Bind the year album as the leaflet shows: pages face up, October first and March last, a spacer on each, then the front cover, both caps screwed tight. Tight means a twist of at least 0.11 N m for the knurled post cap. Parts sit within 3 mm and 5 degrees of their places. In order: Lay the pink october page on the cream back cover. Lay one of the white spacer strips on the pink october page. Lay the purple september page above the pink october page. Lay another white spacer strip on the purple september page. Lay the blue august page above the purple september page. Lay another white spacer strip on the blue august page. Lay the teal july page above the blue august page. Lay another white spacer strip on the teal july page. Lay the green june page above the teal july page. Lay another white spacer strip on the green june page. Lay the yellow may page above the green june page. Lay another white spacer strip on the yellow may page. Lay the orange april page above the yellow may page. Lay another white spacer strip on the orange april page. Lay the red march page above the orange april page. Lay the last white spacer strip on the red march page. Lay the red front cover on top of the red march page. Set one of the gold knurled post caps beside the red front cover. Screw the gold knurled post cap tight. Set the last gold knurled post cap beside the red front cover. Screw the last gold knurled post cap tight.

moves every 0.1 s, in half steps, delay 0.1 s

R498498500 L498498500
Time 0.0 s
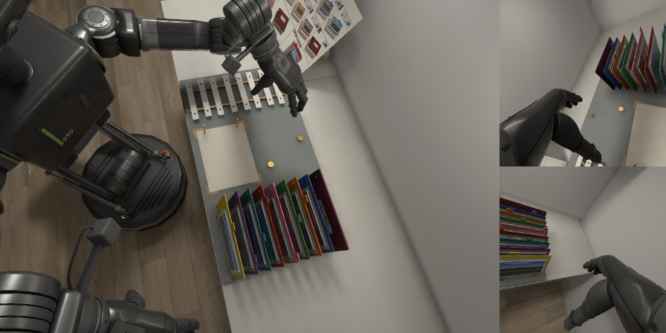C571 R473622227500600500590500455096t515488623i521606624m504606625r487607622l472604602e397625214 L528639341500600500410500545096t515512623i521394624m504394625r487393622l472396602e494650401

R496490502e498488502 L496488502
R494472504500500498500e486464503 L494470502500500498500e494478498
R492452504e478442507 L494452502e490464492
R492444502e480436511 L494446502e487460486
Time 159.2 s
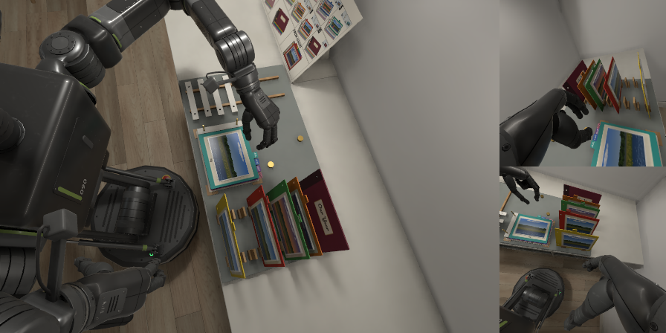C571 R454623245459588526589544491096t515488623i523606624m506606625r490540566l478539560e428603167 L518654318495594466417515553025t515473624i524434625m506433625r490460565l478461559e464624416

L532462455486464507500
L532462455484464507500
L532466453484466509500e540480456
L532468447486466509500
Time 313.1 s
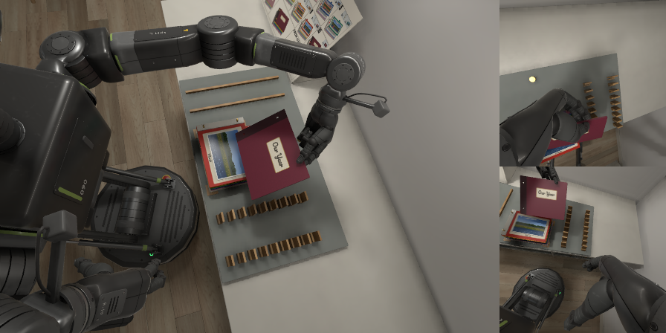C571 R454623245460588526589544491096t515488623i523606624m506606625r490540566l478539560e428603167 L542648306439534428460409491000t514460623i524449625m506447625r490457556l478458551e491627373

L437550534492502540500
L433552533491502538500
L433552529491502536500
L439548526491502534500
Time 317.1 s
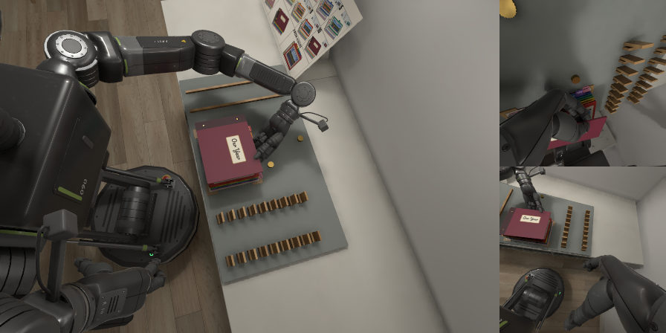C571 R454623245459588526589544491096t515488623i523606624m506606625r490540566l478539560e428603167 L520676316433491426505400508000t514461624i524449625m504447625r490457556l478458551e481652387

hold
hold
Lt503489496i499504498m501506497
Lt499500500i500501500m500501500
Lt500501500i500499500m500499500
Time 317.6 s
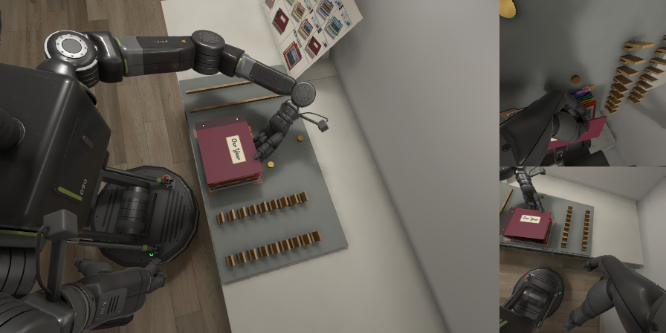C571 R454623245459588526589544491096t515488623i523606624m506606625r490540566l478539560e428603167 L520676316433491426505400507000t514461624i524449625m505447625r490457556l478458551e481652387

Lt500501500i500498500m499498500
L496500502498500500500t501500499i500497500m499497500
L496500502t501501499i500497500m499496500
Lt501504500i500493501m500491501r500502504l500501503
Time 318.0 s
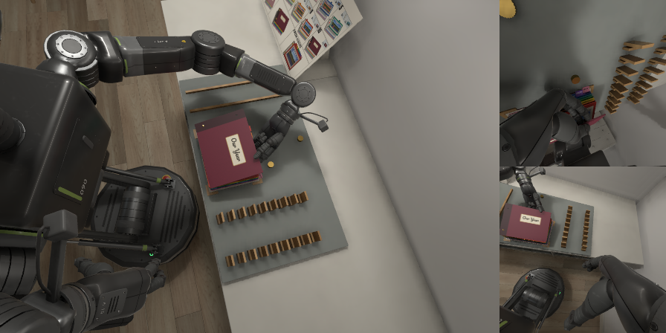C571 R454623245459588526589544491096t515488623i523606624m506606625r490540566l478539560e428603167 L520676316433491426505400508003t514465624i524446625m504447624r490457556l478458551e481652387

Lt501505500i500493500m501489501
Lt501503500i500495500m502487502r500502507l501502506
Lm502487503l501501504
L498502500502500500500t500499501m502487504r500500503l500500503
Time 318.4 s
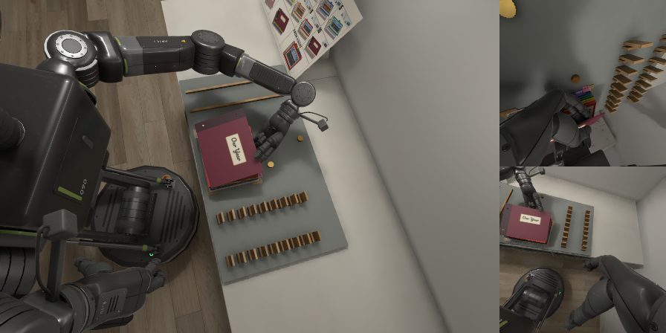C571 R454623245460588526589544491096t515488623i523606624m506606625r490540566l478539560e428603167 L520675317433491426505400508013t515469624i524439625m505443623r490459562l478460556e481652387

L496500498506500496500m502487504r500500502l500500502
L496498498510500492500i500499500m502488504r500500502
L496494498515498485500m502488504
L496492498521498481500r500500501l501500501
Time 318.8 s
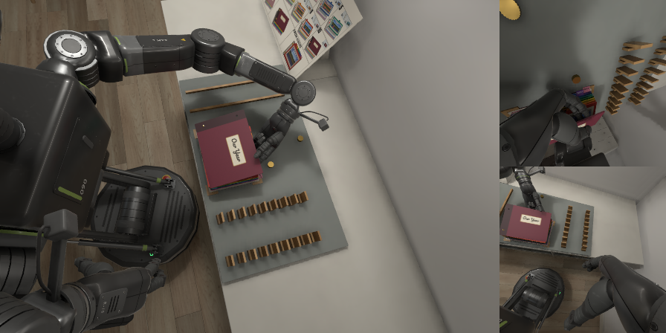C571 R454623245459588526589544491096t515488623i523606624m506606625r490540566l478539560e428603167 L520675317433497426500400503015t515468625i524439625m507438625r490459565l478460558e481650389

L494492498525500477500
L494494498529500475500
L494496498529500473500m500495501
L494496496529500473500i500501501m499497501
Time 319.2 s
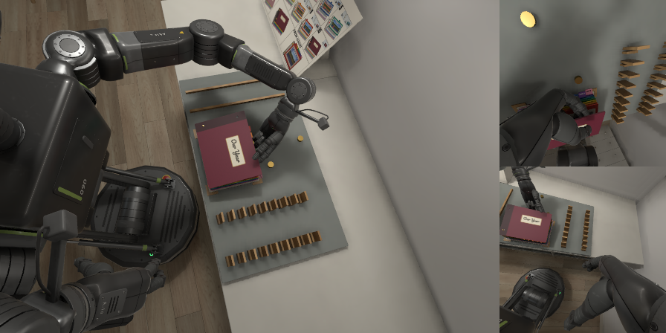C571 R454623245459588526589544491096t515488623i523606624m506606625r490540566l478539560e428603167 L520675316435522427484403484019t515468625i524438625m508432627r490459566l479460559e481644392

L494498496529500475500m499501500e502466508
L496498496529500475500i500501500m498502499
L498498496525500477500m499504499
L502498498521500481500m499505499
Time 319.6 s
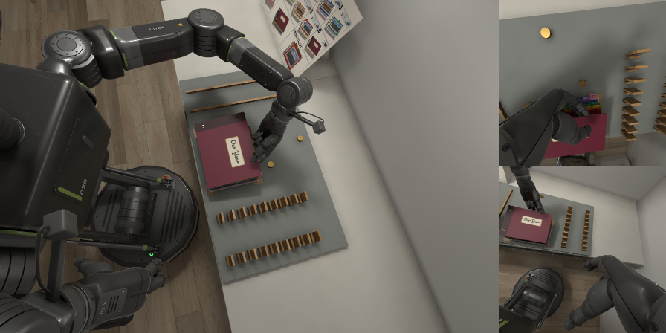C571 R454623245459588526589544491096t515488623i523606624m506606625r490540566l478539560e428603167 L519676315441547435467412466018t515468625i524438626m507432627r490459566l479460559e482638393

L506498502517500483500m500505499
L510498504514500487500i500501500
L512498504510500492500
L514496503508500494500
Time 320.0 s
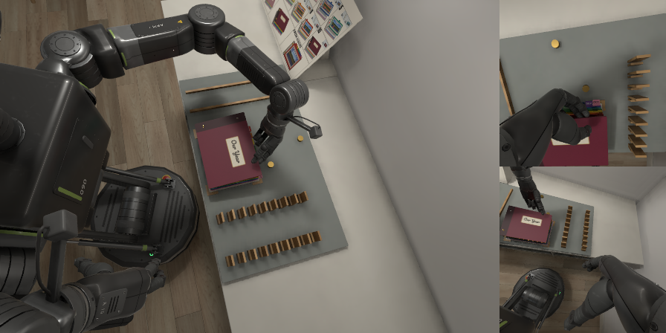C571 R454623245459588526589544491096t515488623i523606624m506606625r490540566l478539560e428603167 L521677316447560441458420456015t515468625i524439626m506437626r490459566l479460559e483635391

L516496505508500494500
L516492511508500494500i500499500m500502500
L515484521506500494500m500501500
L513472538504500494500
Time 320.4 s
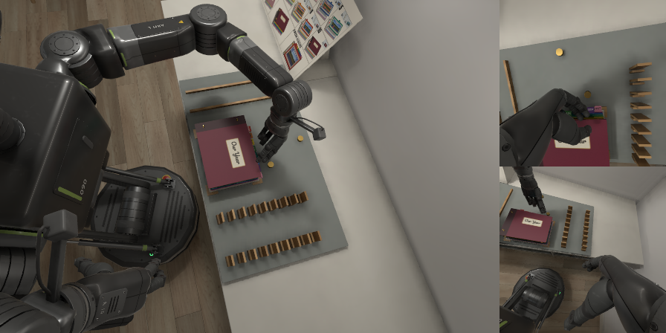C571 R454623245459588526589544491096t515488623i523606624m506606625r490540566l478539560e428603167 L525676317449566444455425452015t515468625i524438626m506438626r490459566l479460559e484633390

L512458556
L512448566
L511446568
L508456558
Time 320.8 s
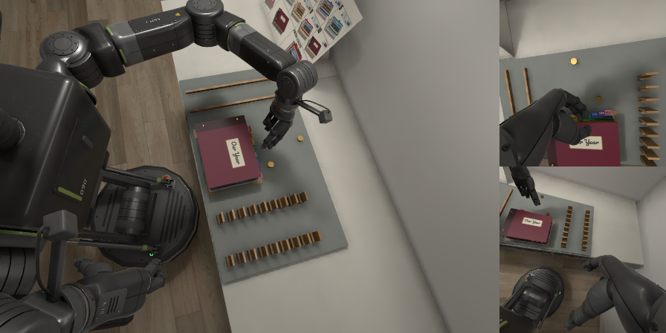C571 R454623245460588526589544491096t515488623i523606624m506606625r490540566l478539560e428603167 L528668329451568445453426451015t515468625i524438626m506438626r490459566l479460559e481629396

L506466542
L501480524
L498490510
hold
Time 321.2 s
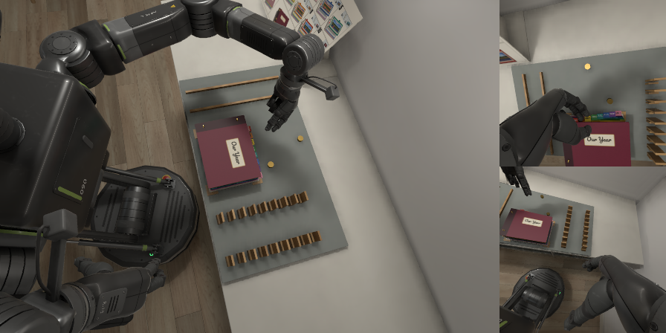C571 R454623245459588526589544491096t515488623i523606624m506606625r490540566l478539560e428603167 L529662336451567445454426451015t515468625i524438626m506438626r490459566l479460559e480627398

hold
hold
B500500503
B500500513
B500500528
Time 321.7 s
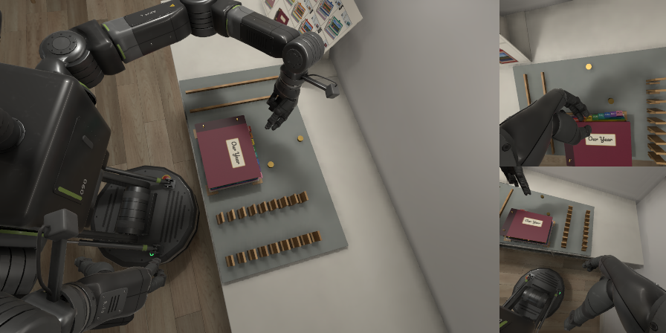C571 R455623246459588525590544492096t515488623i523606624m506606625r490540566l478539560e430603168 L529662338451567444454426450015t515468625i524438626m506438626r490459566l479460559e478627399

B500500543
B500500556
B500500566
B500500572
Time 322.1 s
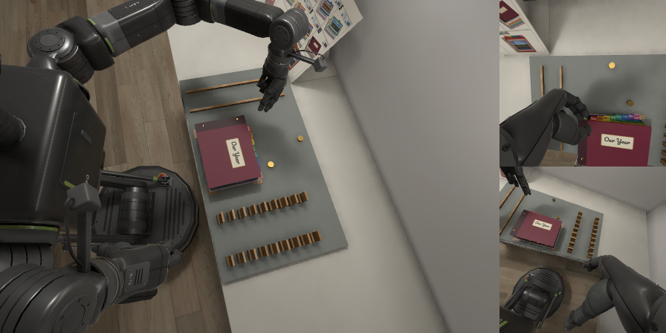C571 R462623255456588519590544506096t515488623i523606624m506606625r490540566l478539560e449603174 L521662358460567438462426444015t515468625i524438626m506438626r490459566l479460559e462627410

B500500575
L498498500 B500500575
B500500572
B500500566
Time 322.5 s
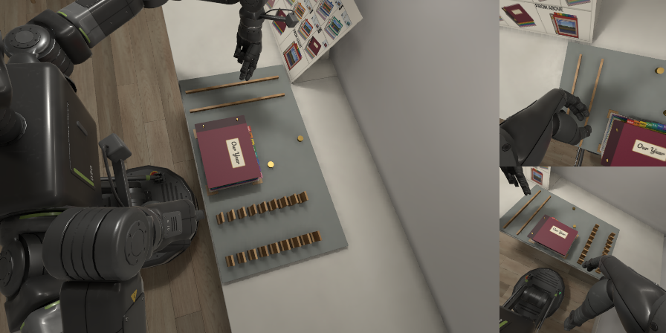C571 R469623271453588509586544525096t515488623i523606624m506606625r490540566l478539560e474603189 L505662383475567431475426437015t515468625i524438626m506438626r490459566l479460559e436627422

B500500556
B500500544
B500500530
B500500514
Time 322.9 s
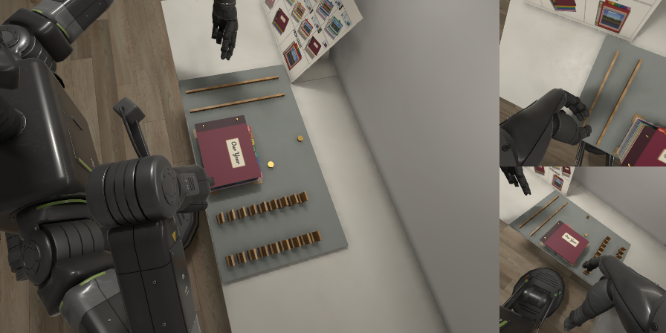C571 R472623281452588502582544536096t515488623i523606624m506606625r490540566l478539560e488603200 L493662397484567428484426435015t515468625i524438626m506438626r490459566l479460559e419627426

hold
hold
hold
hold
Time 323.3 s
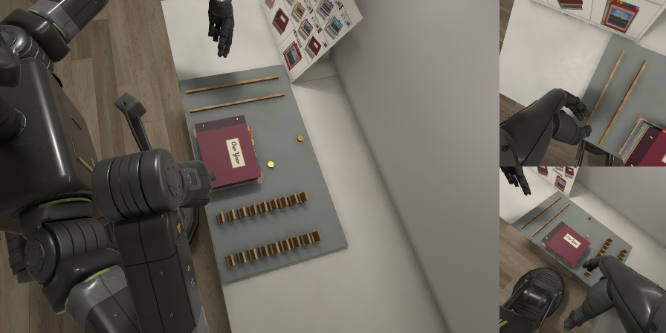C571 R472623281452588502582544537096t515488623i523606624m506606625r490540566l478539560e489603201 L492662398485567428484426434015t515468625i524438626m506438626r490459566l479460559e418627426

R506504506500496498500t500501500i500495501m500498500
R519512515502492496500t500507501i500490501m500493500
R537522527504486494500t500512502i500486501m500488500
R551532538506480492500t500514501i501488500m500488500
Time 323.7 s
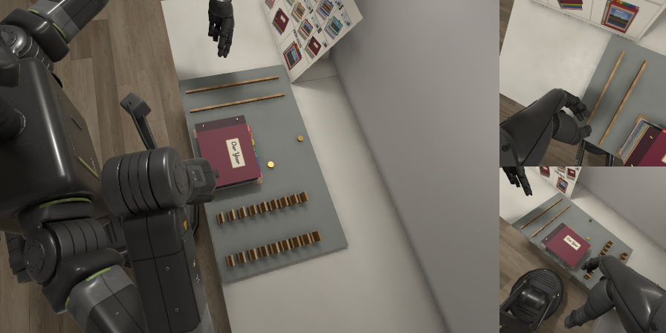C571 R477625284454589501581542541087t515495624i523595626m506599625r490540566l478539560e490604202 L492662398485567428484426434015t515468625i524438626m506438626r490459566l479460559e419627426

R564542548508474490500t500511500i501489500m500488500
R574550555507470486500t500508500i500489500m500488500
R580552559507468484500t500510500i500488500m500488500
R580552559509468486500t500511500i500488500m500488500e525524529
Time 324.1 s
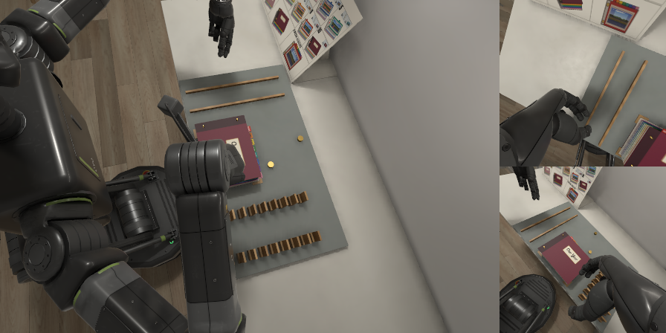C571 R492635295462592496574533559058t515508625i524579626m506583625r490540566l478539560e496609208 L492662398485567428484426434015t515468625i524438626m506438626r490459566l479460559e419627426

R580552559509468486500t500509500i500495500m500488500
R580552557509468484500t500509500i500494500m500495500
R580552559509468484500t500509500m501495500
R582552559509468486500t501509499i499493499m500495499r500500499l500501499
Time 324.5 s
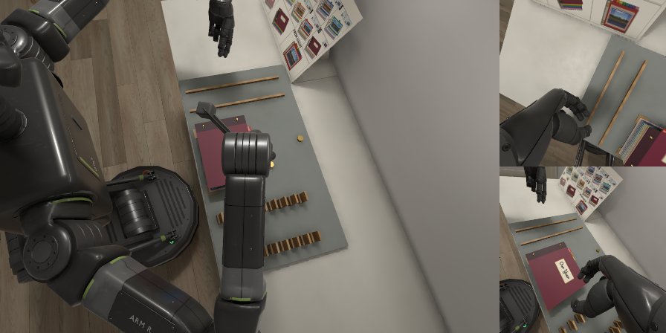C571 R509646307472596494561523576036t515521625i524570626m506573625r490540566l478539560e501615215 L492662398485567428484426434015t515468625i524438626m506438626r490459566l479460559e419627426

R582552559509468486500t500501500i500499500m500498500r500499500e524528543
R580552557509468484500t499500500m500499500r500500501
R580552559509468484500t499499500r500500501l501500500
R580552559509468486500
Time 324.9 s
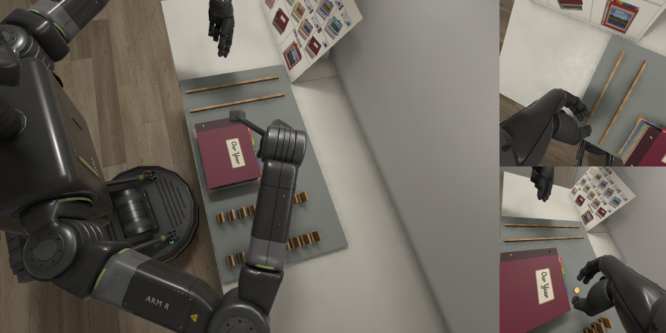C571 R527658319483598494543513589031t515523625i524569626m506570625r490540566l478540559e506621225 L492662398485567428484426434015t515468625i524438626m506438626r490459566l479460559e418627426

R582550559509468486500
R580552557509470486500
R576552553509472486500e515532571
R572554549509474486500e511530572
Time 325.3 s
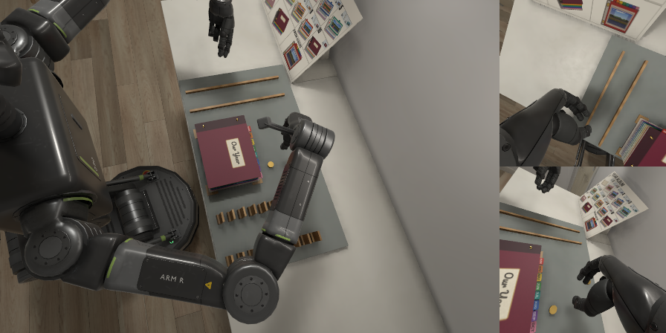C571 R544669330492600496524505597031t515524624i524569626m506569625r490540566l479539559e510629239 L492662398485567428484426434015t515468625i524438626m506438626r490459566l479460559e418627426

R564554544508478488500
R556556540506484492500
R543550532504488494500
R533542525504492496500
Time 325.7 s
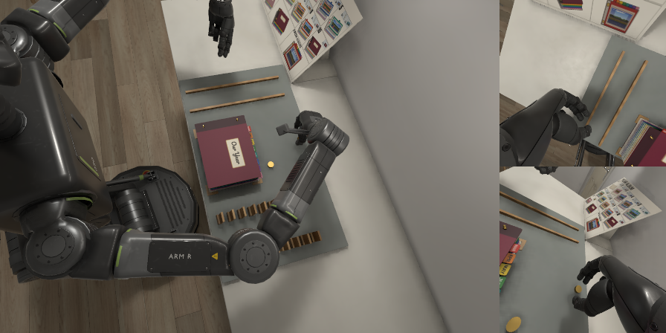C571 R556681339498600499511501599031t515524624i524569626m506569625r490540566l479539559e511635252 L492662398485567428484426434015t515468625i524438626m506438626r490459566l479460559e418627426

R523532515502496496500
R514520509
hold
R500500500
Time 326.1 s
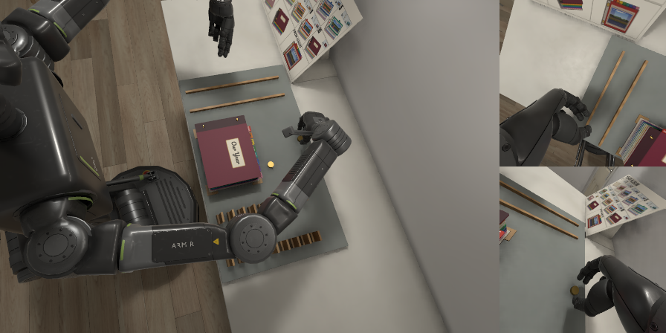C571 R559686341500600500509500600031t515524624i524569626m506569625r490540566l479539559e510638258 L492662398485567428484426435015t515468625i524438626m506438626r490459566l479460559e418627426

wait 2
R500500498
hold
R498502498502498500500
R498506500
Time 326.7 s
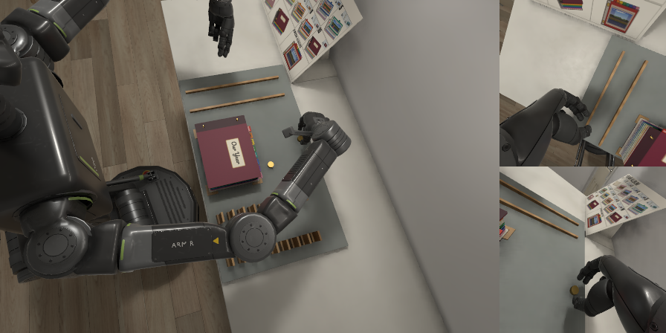C571 R560686341500600500509500600031t515524624i524569626m506569625r490540566l479539559e510638258 L492662398485567428484426435015t515468625i524438626m506438626r490459566l479460559e418627426

R500508498
R500508500
R500508500
R498508500
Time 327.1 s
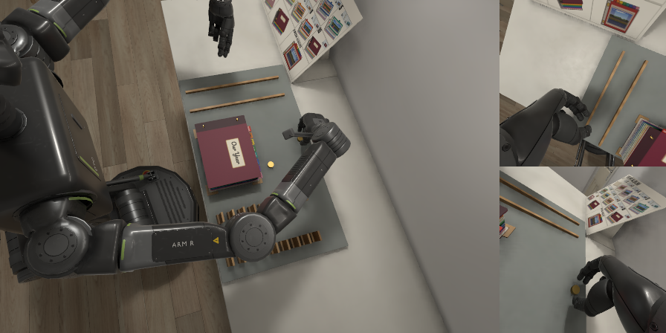C571 R560688342500600501509499600031t515524624i524569626m506569625r490540566l479539559e510639259 L492662398485567428484426435015t515468625i524438626m506438626r490459566l479460559e418627426

R498506498
R498506498
R498506498500500498500
R498506498
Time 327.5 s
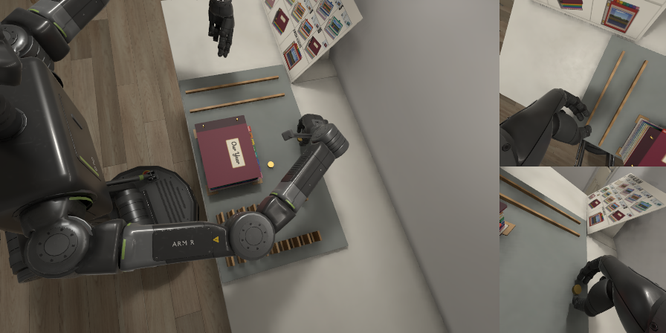C571 R560690342500600500509500600031t515524624i524569626m506569625r490540566l479539559e510640259 L492662398485567428484426435015t515468625i524438626m506438626r490459566l479460559e418627426

R498506498
R498506498
R498506498
R498506498
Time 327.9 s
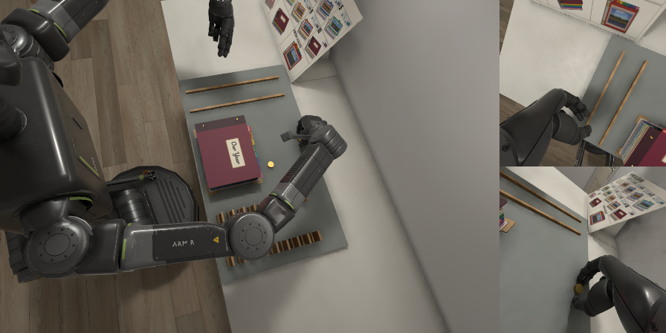C571 R560692342501600500509500600031t515524624i524569626m506569625r490540566l479539559e509641259 L492662398485567428484426435015t515468625i524438626m506438626r490459566l479460559e418627426

R498498498
Rt500501500
hold
hold
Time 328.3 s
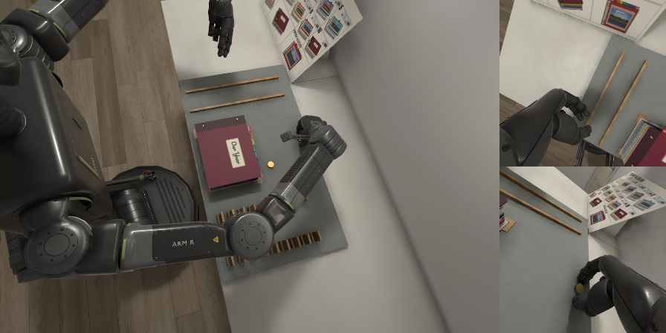C571 R560692342500600500509500600031t515523624i524569626m506569625r490540566l479539559e509641259 L492662398485567428484426435015t515468625i524438626m506438626r490459566l479460559e418627426

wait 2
Rt501502500i500497500m500499500
R498498498500500502500t500505500i500494500m500495500
R498500498i500494500
Rt500505500i500493500m500495500
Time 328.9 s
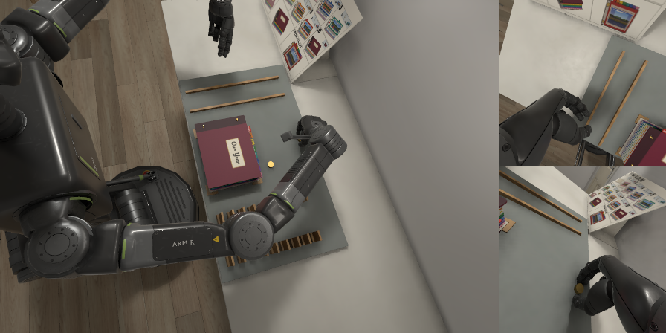C571 R560692342500600500509500600023t515527624i524565626m506565625r490540566l479539559e509641259 L492662398485567428484426435015t515468625i524438626m506438626r490459566l479460559e418627426

Rt500505500i500493500m500495500
Rt500506500i500493499m500495500
Rt500505500i499492499m500495500
Rt500500499i499492499m500499500
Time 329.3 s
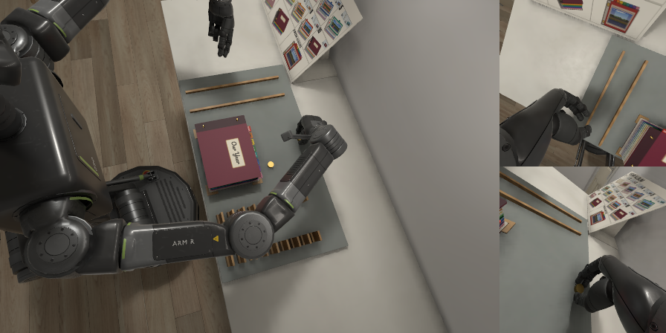C571 R560692342500600500509500600014t515531625i524558626m506561626r490540566l479539559e509641259 L492662398485567428484426435015t515468625i524438626m506438626r490459566l479460559e418627426

Rt501505498i499498499m500498499r500500499
Rt501510497i499497498m500497498r500500497l500500498
Rt502514497i499495498m500495498
Rr500500497l500500497
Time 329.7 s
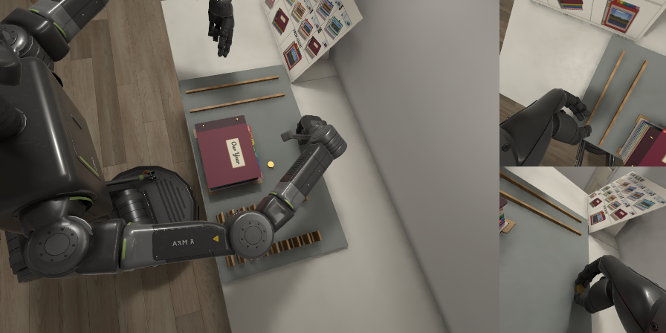C571 R560692342500600500508500600012t515532624i524558626m506560625r490540564l479540558e509641259 L492662398485567428484426435015t515468625i524438626m506438626r490459566l479460559e418627426

Rt501511497i498494498r500500497
Rr500500497l501501498
R498494498m499494497r500500497l501501498
R498484498
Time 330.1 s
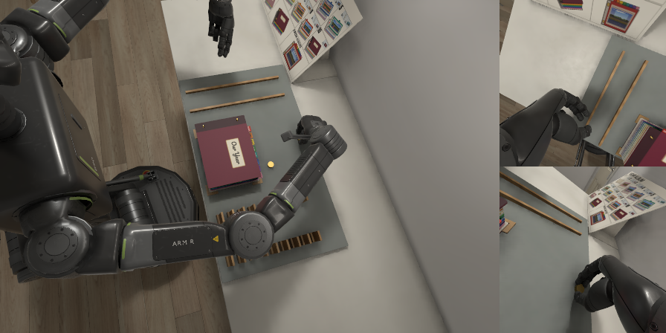C571 R560692342499600500508500600012t515533624i524558626m506560625r490540561l479540555e509641259 L492662398485567428484426435015t515468625i524438626m506438626r490459566l479460559e418627426

R492464498t501509497i499495498r500500497l500500498
R480446501500498500500t501507498m500496499l500500498
R464430505500494500500i500496499r500501498l500500498
R448426508500492500500t501508498l500501499
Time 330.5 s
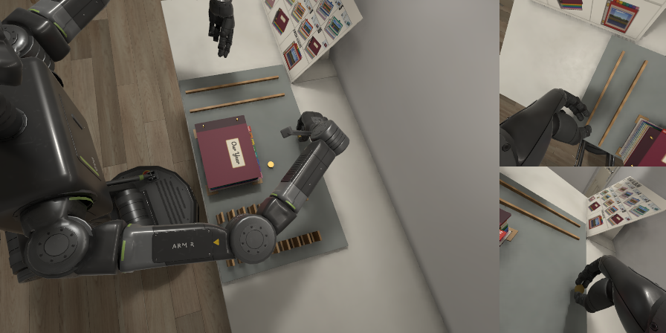C571 R556683342500600500507500600012t515532624i524558626m506560625r491540558l479541552e510637256 L492662398485567428484426435015t515468625i524438626m506438626r490459566l479460559e418627426

R430432511500490500500m500496498r499501499l500501499
R412448511500490500500e505474476
R398464514500488500500t501510497i499495498r500501499
R389478516500488500500t501511497m500495498r500502499
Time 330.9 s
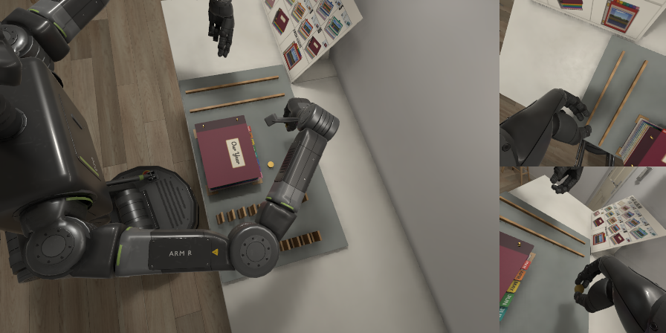C571 R540672345500600500500500600012t515532624i524557626m506560625r490541557l478541551e511632250 L492662398485567428484426435015t515468625i524438626m506438626r490459566l479460559e418627426

R385490518500490502500
R385494518500490502500i498495498
R396500514500492502500e500496500
R412504511500494502500e500494504
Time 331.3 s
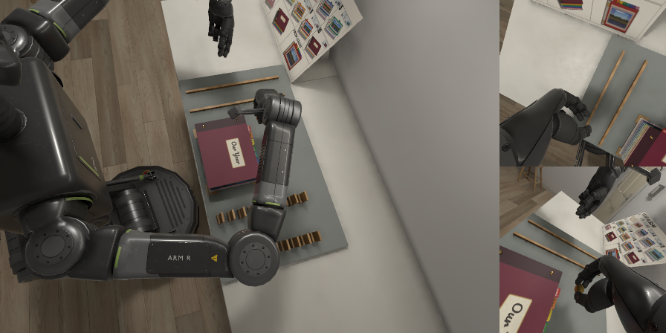C571 R517671349500600500493500600011t514532624i524558625m506560625r490543556l478542551e511632248 L492662398485567428484426435015t515468625i524438626m506438626r490459566l479460559e418627426

R436506508
R456508506500498500500
R478504503
hold
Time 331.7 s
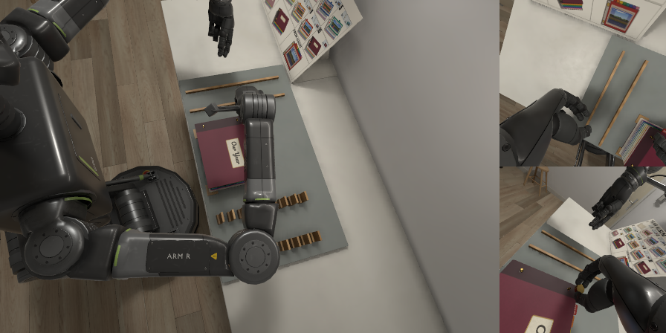C571 R507673350500600500491500600012t514532624i524558625m506560625r490543556l478542551e511631249 L492662398485567428484426435015t515468625i524438626m506438626r490459566l479460559e418627426

hold
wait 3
R500498496
hold
R500498496
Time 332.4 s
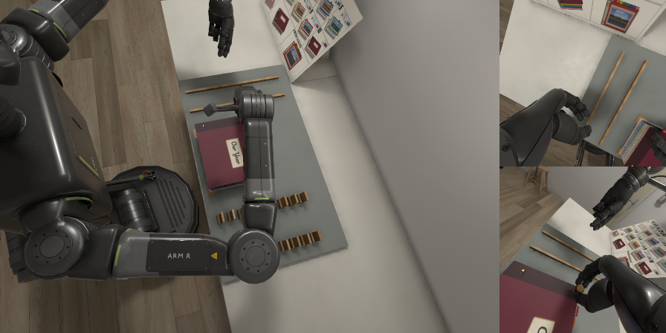C571 R508672350500600500491500600012t514532624i524558625m506560625r490543556l478542551e511631249 L492662398485567428484426435015t515468625i524438626m506438626r490459566l479460559e418627426

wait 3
R498498498
R496500498
R494502498
R492506498
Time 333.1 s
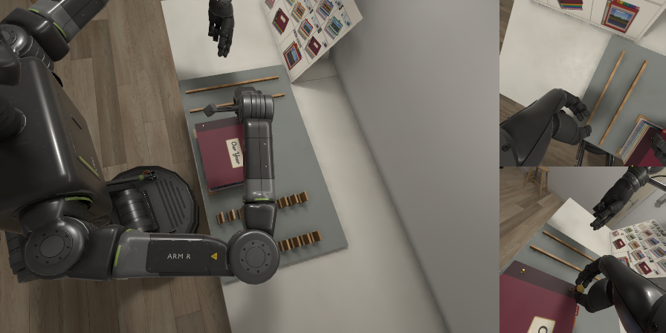C571 R507673350500600500491500600012t514532624i524558625m506560625r490543556l478542551e511632249 L492662398485567428484426435015t515468625i524438626m506438626r490459566l479460559e418627426

R492506496
R492506496
R494506496
R494506498m500494497
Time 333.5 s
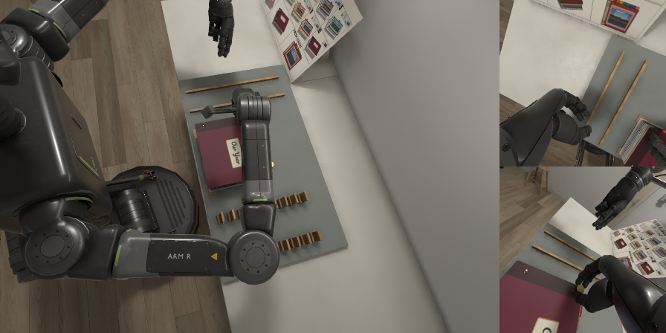C571 R506675350500600500491500600012t514532624i524558625m506560625r490543556l478542551e511633249 L492662398485567428484426435015t515468625i524438626m506438626r490459566l479460559e418627426

R496506498
R498504498
R498506498
R498506498
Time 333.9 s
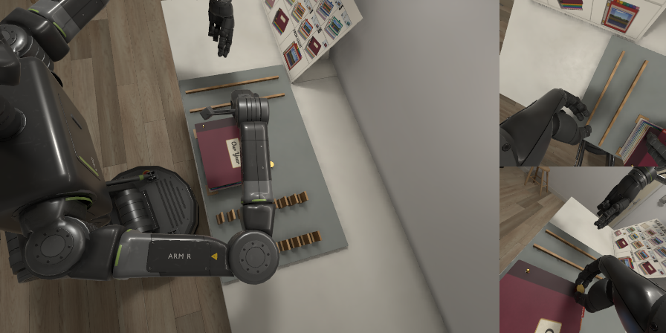C571 R506676350500600500491500600012t514532624i524557625m506560625r490543556l478542551e511633249 L492662398485567428484426435015t515468625i524438626m506438626r490459566l479460559e418627426

R498508498
R500506498
R500506498
R500504498
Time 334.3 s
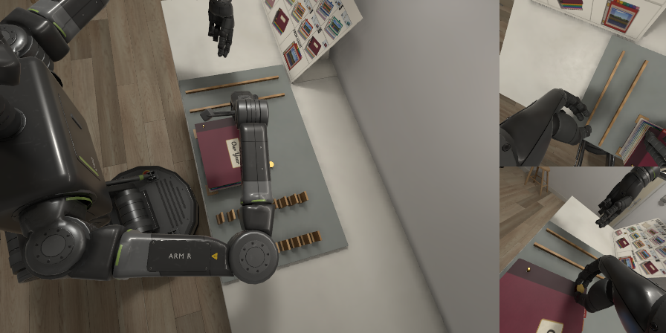C571 R505678350500600500491500600012t515532624i524558625m506560625r490543556l478542551e511634249 L492662398485567428484426435015t515468625i524438626m506438626r490459566l479460559e418627426

R500504498
R500498498
hold
hold
hold
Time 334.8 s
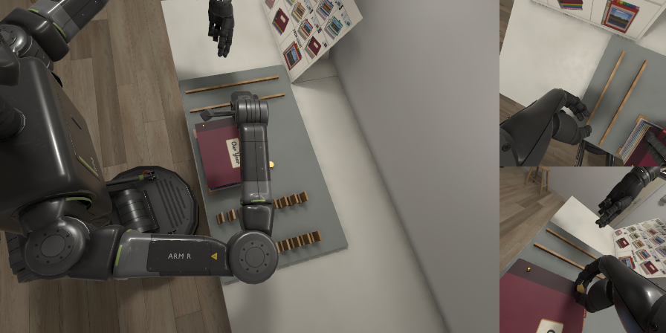C571 R505678350500600500491500600011t515532624i524558625m506560624r490543556l478542551e511634249 L492662398485567428484426435015t515468625i524438626m506438626r490459566l479460559e418627426

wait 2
R500498498502522500500
R500498498500546500500i500496499
R500500498500568500500e500502504
R500500498500582500500
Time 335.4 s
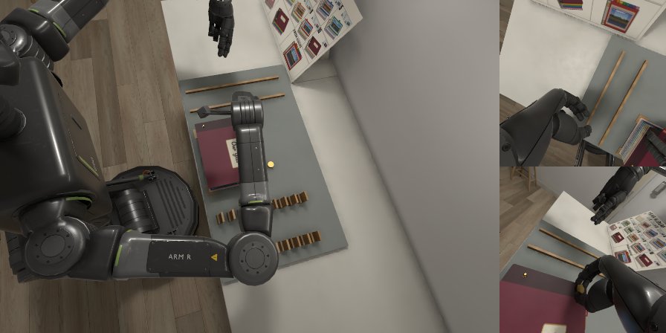C571 R505678350500600500512500599011t514533624i524558625m506559624r490543556l478542551e511634248 L492662398485567428484426435015t515468625i524438626m506438626r490459566l479460559e418627426

R500498498500596498500
R500498498500604498500
R500498500500606500500
R500500500500608500500
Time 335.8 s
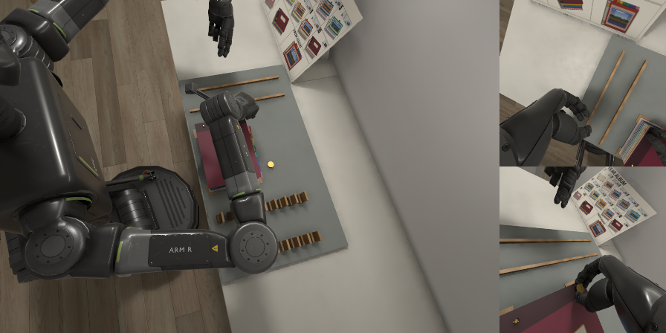C571 R505678350500600500571500570011t514533624i525558626m506559624r490543556l478542551e510635258 L492662398485567428484426435015t515468625i524438626m506438626r490459566l479460559e418627426

R500500498500608500500e484494599
R500500498498608500500e482458599
R500498498498608500500e476428597
R500498496498608500500e468416593
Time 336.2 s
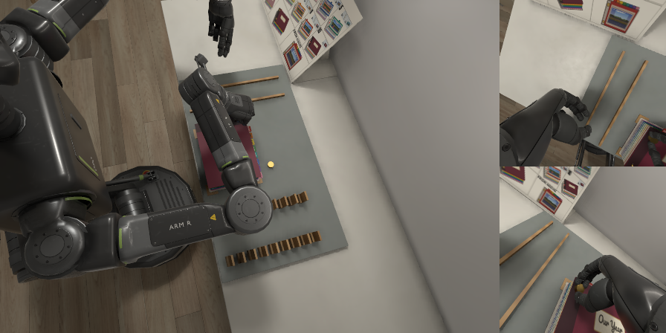C571 R506678350500600500600500502011t514532624i525557625m506559624r490543556l478542551e507628277 L492662398485567428484426435015t515468625i524438626m506438626r490459566l479460559e418627426

R500498496498594500500e467426573
R500498496498572500500t503511497e470448557
R500498496500544500500e481472533
R500498496500520500500
